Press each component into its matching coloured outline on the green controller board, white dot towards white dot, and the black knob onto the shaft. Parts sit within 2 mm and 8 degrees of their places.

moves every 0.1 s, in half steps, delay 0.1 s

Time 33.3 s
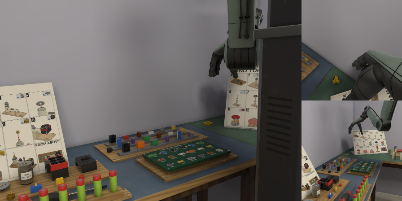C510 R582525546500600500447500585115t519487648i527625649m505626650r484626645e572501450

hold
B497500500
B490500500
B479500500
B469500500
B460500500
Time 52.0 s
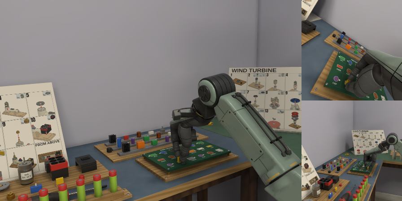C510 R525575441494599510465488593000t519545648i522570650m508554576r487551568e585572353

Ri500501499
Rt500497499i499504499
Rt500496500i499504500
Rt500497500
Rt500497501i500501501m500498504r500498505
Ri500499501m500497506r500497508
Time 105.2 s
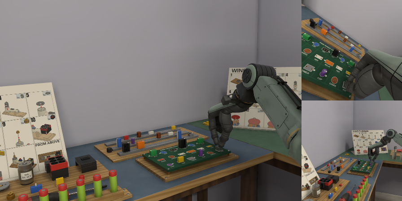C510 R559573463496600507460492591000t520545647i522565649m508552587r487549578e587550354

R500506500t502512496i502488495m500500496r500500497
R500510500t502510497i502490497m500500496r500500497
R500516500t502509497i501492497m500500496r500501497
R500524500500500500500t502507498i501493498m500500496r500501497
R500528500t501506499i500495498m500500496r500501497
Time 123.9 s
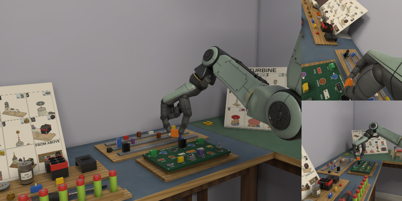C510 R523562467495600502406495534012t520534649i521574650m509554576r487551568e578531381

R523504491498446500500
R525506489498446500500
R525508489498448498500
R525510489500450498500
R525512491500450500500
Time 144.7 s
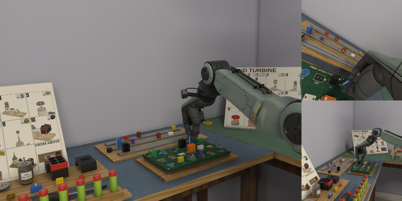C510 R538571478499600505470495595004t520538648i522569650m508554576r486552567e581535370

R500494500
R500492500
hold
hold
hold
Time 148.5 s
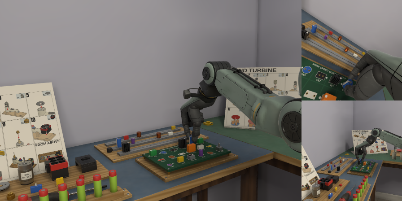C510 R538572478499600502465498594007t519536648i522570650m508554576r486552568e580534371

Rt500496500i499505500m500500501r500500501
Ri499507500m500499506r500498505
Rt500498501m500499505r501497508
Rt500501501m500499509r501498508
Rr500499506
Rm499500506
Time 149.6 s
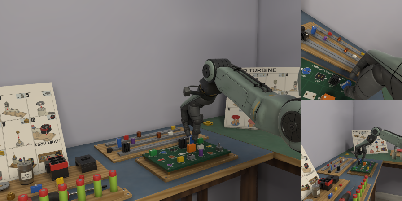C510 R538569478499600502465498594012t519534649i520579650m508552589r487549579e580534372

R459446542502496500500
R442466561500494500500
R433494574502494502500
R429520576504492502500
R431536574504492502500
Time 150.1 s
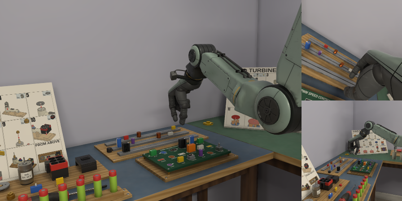C510 R526559491498600503461496592014t519532649i521579650m508552590r487549579e573529387

R438542566504494502500
R448542557504496502500
R464538540
R479532521502498502500
R492522508
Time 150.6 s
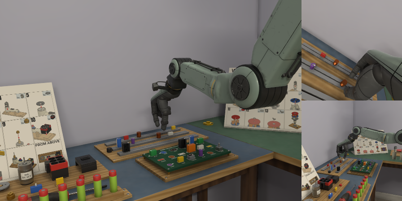C510 R510570508497600504456495590014t519532649i521579650m508552590r487549579e564519402

R498510502
hold
hold
R500514500
R500524500502502500500t500502500i500497500
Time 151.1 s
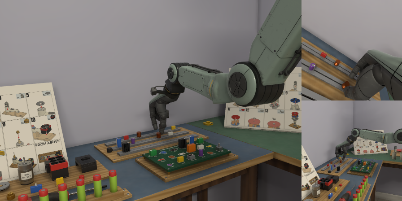C510 R509572509497600505456494589014t519532649i521579650m508552590r487549579e564518403

R500522500t500506500i500494500
R500516498i500493500
R500510500t500505500i501493500
Rt500504500i501493500
Rt500501500i500496499
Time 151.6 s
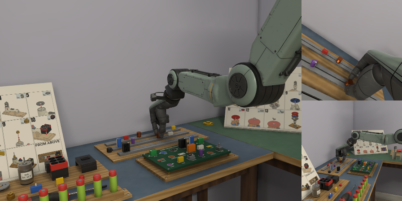C510 R509577509497600506456493590006t519538649i521573651m508552590r487549579e564519403

R500500498t501506498i501493497m500500498r500500499
R500494498t501512496i502489495m500500496r500500496
R502482498t501514496i502488496
R509468490m500500496r500500496
R517458479m500500496r500500497
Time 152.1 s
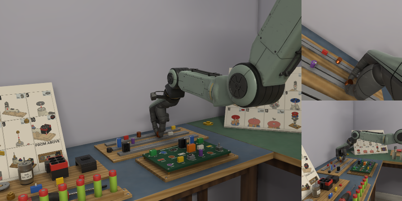C510 R509576509497600506456493590004t519538648i521570650m508552587r487549577e564519402

R533458458t502512496i502488496m500500496r500500497
R546460441500502500500m500500496r500501497
R556468427500504500500
R563476422498504500500t503512497m500500496r500501497
R567484418498504500500
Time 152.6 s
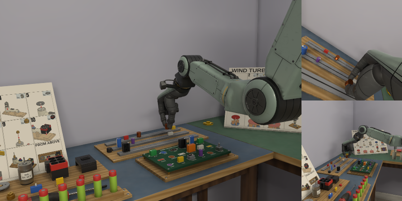C510 R517566499496600507457492590003t519539648i522570650m508553581r487549572e571527389

R565490418498504500500m500501497r500501497
R565498418498506500500
R567504418
R567510418498504498500
R565518420498504498500
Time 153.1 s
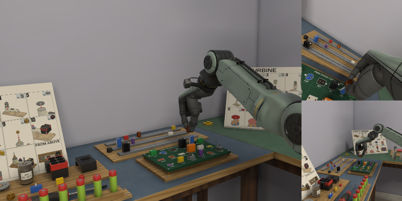C510 R537562474496600507462492592004t519539648i522570650m508554577r487551568e582535367

R552530433
R539538448498502500500
R524538471
R511532489
R502518498
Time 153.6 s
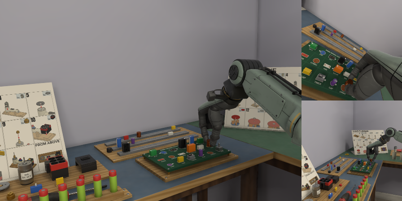C510 R550570458496600507464493593004t519539648i522570650m508554577r487551568e588537347

hold
hold
hold
R500500502496500498500
R498502504492500498500
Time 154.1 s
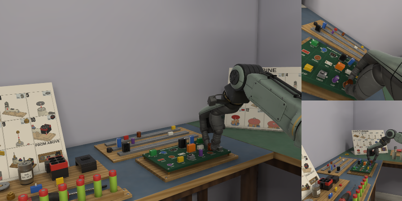C510 R550572457497600506464493593004t519539648i522570650m508554577r487551568e589537346

R498504504
R500504502
R502506500
R500506500
R500506500
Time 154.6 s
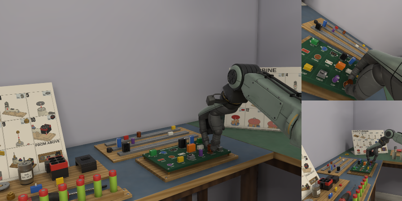C510 R550574458498600503464497593004t519539648i522570650m508554577r487551568e588537349

R500506500t504513496m500500499r500501500
hold
hold
hold
R500500500500504500500t503523492i504478491m500500501r500500501
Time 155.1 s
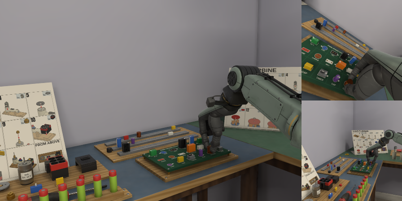C510 R550575458498600503464497593004t521539648i522570650m508554576r487552568e588537349

R500502500500506500500t505537484i507465483m500500502
R500508500500504500500t506542480i508460478m500500501
R500514500i508460478
R500520500m500500499r500500499
R500528500
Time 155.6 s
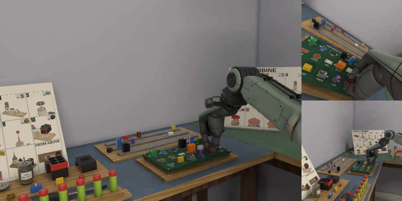C510 R550575458498600503467496594002t520540648i522569650m508554577r487552568e588537348

R500532500t505541480i508460477
R500536500
hold
R500534500
R500524500
R500512500
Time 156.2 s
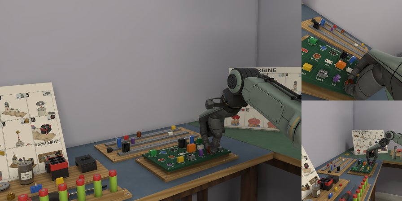C510 R550576458497600504467495594002t520539647i522568649m508554576r487552568e588537348

R500504500
R500498500
hold
R500498500
hold
hold
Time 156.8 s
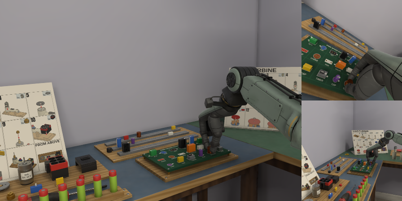C510 R550575458498600503467497594003t520539648i522569650m508554576r487552568e588537348

Rt502522492i503478491
Rt500501500i500499500
R500500500t500499500i501500500
Ri501500500
Rt500500499i500500499
Ri500501499
Rt500496500i499505500m500500501r500500501
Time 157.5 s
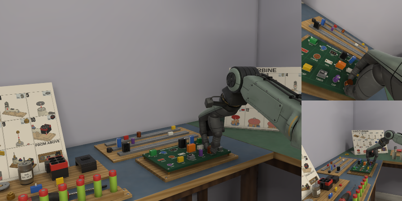C510 R550575458498600503467497594006t520537648i522571650m508554576r487552568e588537348

Ri499507500m500499506r500498505
Rt500497501m500499505r500497508
Rt500500501m500499509r500497508
Rr500499506
Rm500500506r500500504
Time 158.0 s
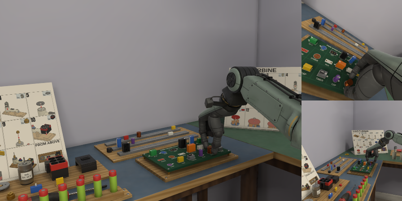C510 R550575458498600503467497594013t519533648i521578650m508552583r487548575e588537348

hold
hold
R500496500
R500488500m500500501
R498476506
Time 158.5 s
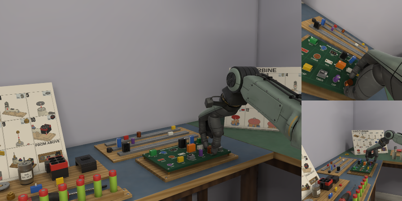C510 R550575458498600503467497594013t520534649i521579650m508552589r487548579e588537348

R495462518
R488456539t500503500i500499501
R480462569500498500500i500497501
R473474591502498500500t500502500i499500500
R470484600502498500500t501509498i501492498m500500498r500500499
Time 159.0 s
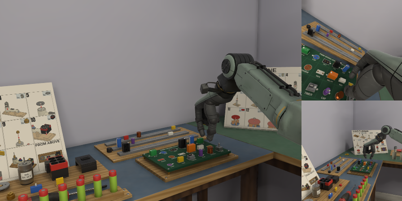C510 R547566467498600503466496594010t520536649i521578651m508552589r487548579e585536360

R468494600502496502500t500501500i500498500m500501500r500500501
R468500602504496502500r500500501
R470504602m500500501
R470508602504498500500
R470512600504496500500
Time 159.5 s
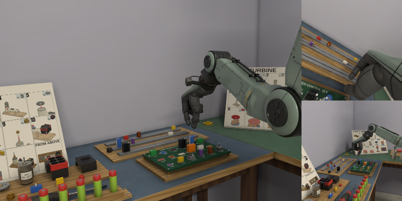C510 R540564492497600504464495593006t520538649i521575650m508553589r487548580e578530386

R470514594504496502500
R473514587506498502500
R477514577
R478514569504498500500
R480514563
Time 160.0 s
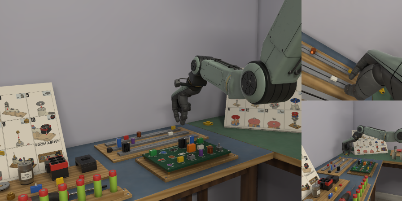C510 R532567518496600506461493592007t520537649i521575650m508552589r487548580e572517408

R483516555
R485516549504500502500
R488516539
R492518528
R495516514
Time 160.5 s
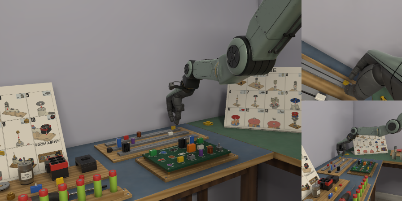C510 R527572535496600507460492591007t520537649i521575650m508552589r487548580e568502424

hold
R498502500
hold
hold
R500508500500498500500
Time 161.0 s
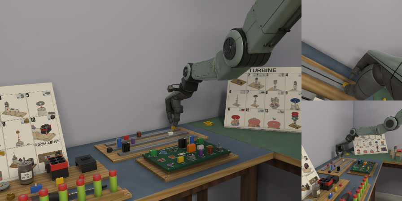C510 R526574537495600507460491591007t520537649i521575650m508552589r487548580e567498427

R500516500500496500500t500502500i500497500
R500518500t500506500i501494500
R500516498i501494500
Rt500505500i501494500
R500502500t500505500i501494500
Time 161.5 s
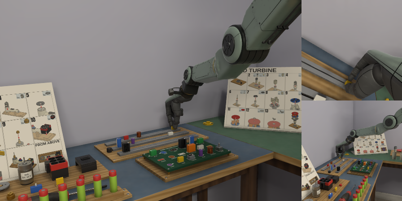C510 R526577537495600507459491591000t520542649i522570651m508552589r487548580e567496428

Rt500502499i500497499
R500500500t501506498i501493497m500500498r500500498
R500494500t501511496i502489495m500500496r500500496
R500484498t501513496i502488496
R505476488i502488496m500500496r500500496
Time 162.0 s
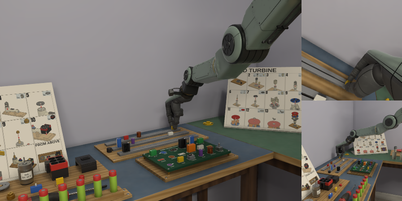C510 R526577537495600507459491591000t520544649i522567650m508552587r487548578e567496428

R509472477m500500496r500500497
R514474467m500500496r500500497
R518478459m500500496r500501497
R521482451500500500500
R521484445m500500496r500501497
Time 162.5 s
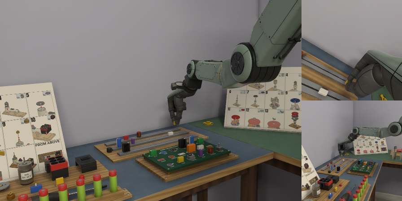C510 R529570530495600508459491591000t520544649i523567650m508552581r487549572e570509417

R526486435
R530488428m500501497r500501497
R535490418
R540492408
R540496402r500501499
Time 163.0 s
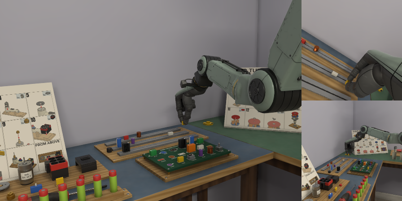C510 R536566512495600509459490591000t520544649i523567650m508553576r487550568e576524398

R540500402
R540504402
R542508402
R537516410
R531524426
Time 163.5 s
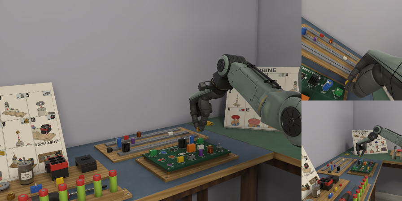C510 R548566485495599509459490591000t520544649i523567650m508554576r487551567e583534373

R521528449
R512530475
R505522490
R500510498
Rt502512496
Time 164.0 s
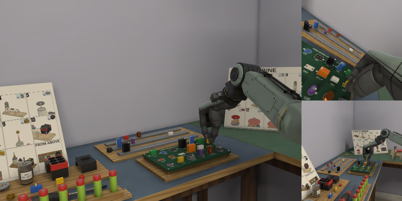C510 R553572473495600508459491591000t520544649i523567650m508554576r487551567e586536360

hold
hold
R500502502498504498500
R500506504496508496500
R498508502
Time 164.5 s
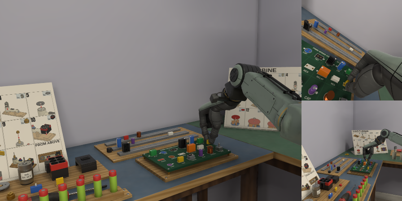C510 R553573473496600507460492591000t520544648i523567650m508554576r487551567e586536360

R498506500
R500506500
R502506500
hold
R500502500
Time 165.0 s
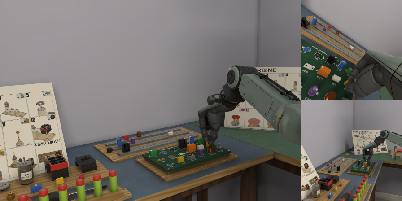C510 R552574473497600506462493592000t520544648i523567650m508554576r487551567e586536360

hold
hold
R500502500500502500500t503523491i503478490m500500501r500500501
R500502500500506500500t505536483i506465482r500500502
R500508500t507542478i509460477r500500501
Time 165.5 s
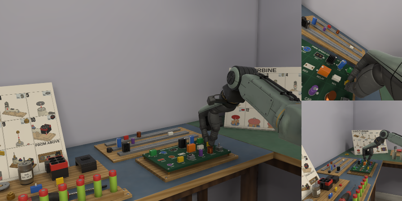C510 R552575473497600506462493592000t520544648i522566650m508554576r487551568e586536360

R500514500
R500522500m500500499r500500499
R500530502498500500500
R500534500t506540479i509459476
R500536502
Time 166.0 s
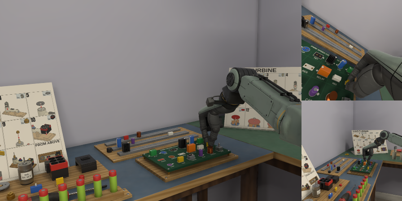C510 R552576473497600507464492593000t520545648i522566650m508554576r487551568e586536360

R500536502
hold
R500524500
R500514500
R500506502
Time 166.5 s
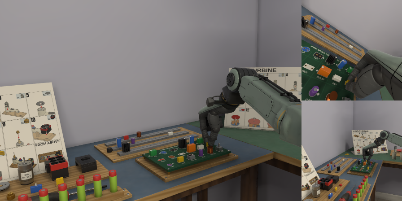C510 R552575473497600507465492593000t520545648i522566650m508554576r487551568e586536360

R500500502
R500498500
hold
hold
Rt502522492i504478491
Rt500501500i500499500
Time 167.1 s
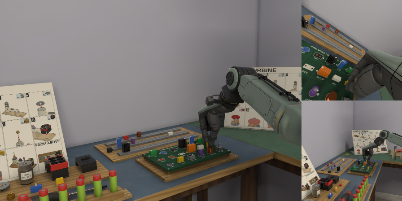C510 R552575473497600506464493593000t520545648i522566650m508554576r487551568e586536360

Rt500499500i500501500
hold
Rt500500499i500500499
Ri499501499
Rt500496499i499505499m500500501r500500501
